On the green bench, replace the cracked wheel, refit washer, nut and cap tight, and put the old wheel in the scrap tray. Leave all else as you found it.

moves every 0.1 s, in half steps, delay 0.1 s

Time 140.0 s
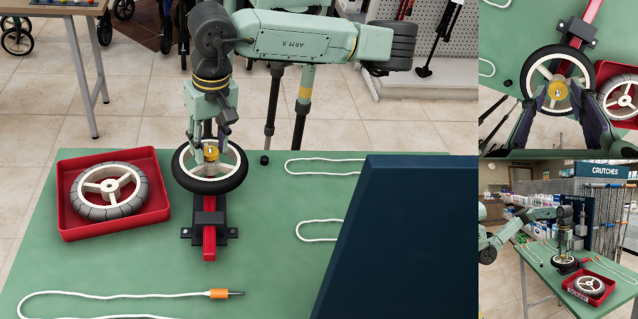C543 R493637404500600500422500437042e577594433

R500500500500386500500e499490504
R500500500500390500500
R500500500500410500500e498484509
R500498500500432500500e500506497
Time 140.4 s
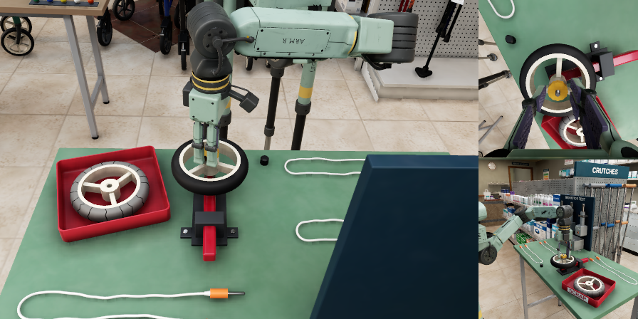C543 R493637404500600499488499401042e577590435

R500502500502462501500
hold
hold
R500498500500502500487
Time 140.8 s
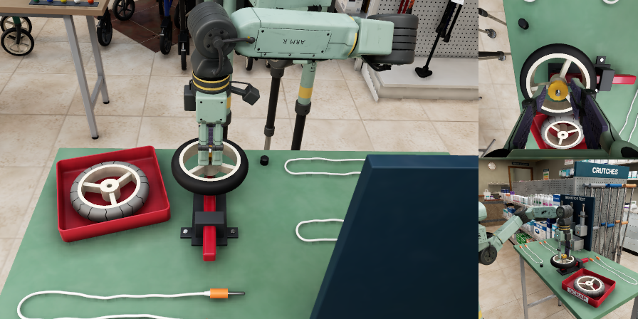C543 R493637404500600500505500400042e577592434

hold
R500500500
hold
hold
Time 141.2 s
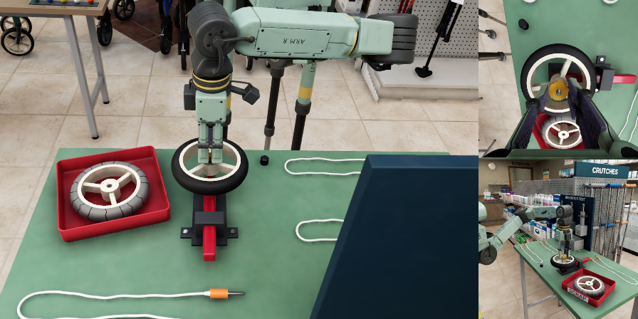C543 R493637404500600500505500400033e577592434

hold
R500500500500504500495
R500500500500524500500
R500500500500550500500
R498500499500580500500
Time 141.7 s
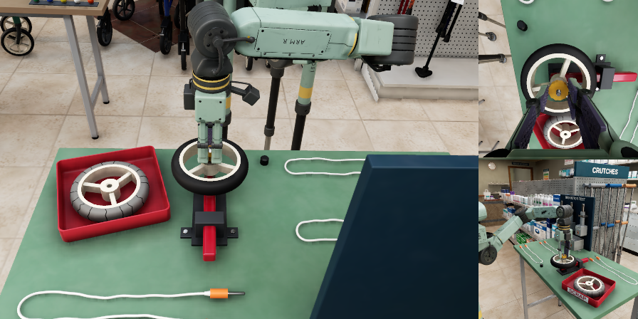C543 R493637404500600500493500400033e577593433

R498500499500602500500e495544476
R498500499500610500500
R498500499500612500500
R498500499499610502500e500514493
